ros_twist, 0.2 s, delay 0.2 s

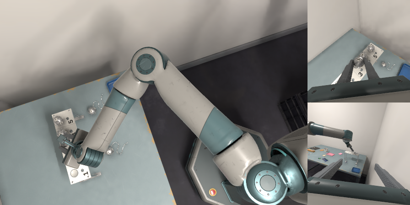R 687 -30 524, -14 95 -27, 99 14 -1, 128. L 455 747 241, 43 42 -80, 70 -72 -1, 41. Camera 232 466 1349, 20 -9 -98, -42 -91 0

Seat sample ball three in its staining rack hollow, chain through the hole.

right_twist: {linear: {x: -0.002, y: 0.001, z: 0.001}, angular: {x: 0.00, y: 0.00, z: 0.00}}
right_gripper: {position: 0.128}
left_twist: {linear: {x: -0.008, y: 0.010, z: -0.040}, angular: {x: 0.00, y: 0.00, z: 0.00}}
left_gripper: {position: 0.034}
